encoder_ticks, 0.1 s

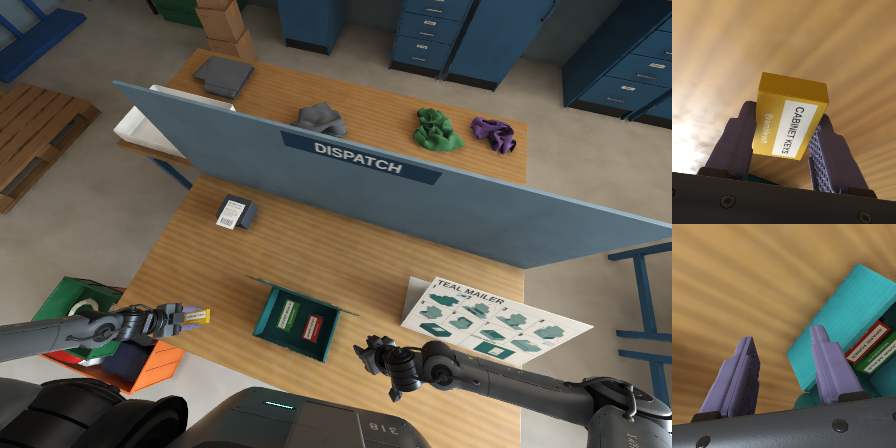R joints 26 53 -98 130 -23 -52 83, 130 -96 924, 5 33 -94, -60 77 24, 44. L joints -42 90 -41 99 0 9 20, 106 492 867, 11 -32 -94, 95 33 0, 44. Torso joints 613. Base. Head 10 69. Camera 215 10 1720, 36 6 -93, 18 -98 0
2339,2655,938,3522,1788,1453,2991,44,1568,3067,1581,3174,2044,2155,2274,44,613,0,0,2048,2163,2831

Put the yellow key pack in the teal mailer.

2338,2655,937,3522,1787,1452,2991,44,1558,3090,1573,3190,2066,2157,2289,35,613,0,0,2048,2163,2831
